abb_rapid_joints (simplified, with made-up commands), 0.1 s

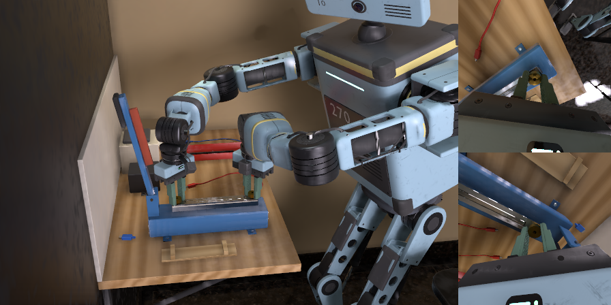R joints 95 20 -88 69 -100 84 -68, 575 -126 100, 0 0 -100, 89 46 -1, 24. L joints 98 2 -98 96 -101 83 -57, 367 -70 100, 0 0 -100, -46 89 0, 24. Torso joints 473. Base. Camera 875 1023 811, -33 -84 -44, -93 38 -1
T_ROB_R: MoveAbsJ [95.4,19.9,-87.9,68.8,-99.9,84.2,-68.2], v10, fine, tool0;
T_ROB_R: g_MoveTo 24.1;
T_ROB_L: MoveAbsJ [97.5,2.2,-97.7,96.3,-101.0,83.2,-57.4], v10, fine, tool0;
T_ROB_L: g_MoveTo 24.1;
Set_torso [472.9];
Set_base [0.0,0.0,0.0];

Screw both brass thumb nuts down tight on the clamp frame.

T_ROB_R: MoveAbsJ [96.0,20.0,-89.1,68.9,-99.1,83.6,-94.9], v50, fine, tool0;
T_ROB_R: g_MoveTo 39.1;
T_ROB_L: MoveAbsJ [95.9,2.4,-96.1,96.4,-102.4,84.8,-30.4], v80, fine, tool0;
T_ROB_L: g_MoveTo 39.1;
Set_base [-0.1,-0.2,0.0];
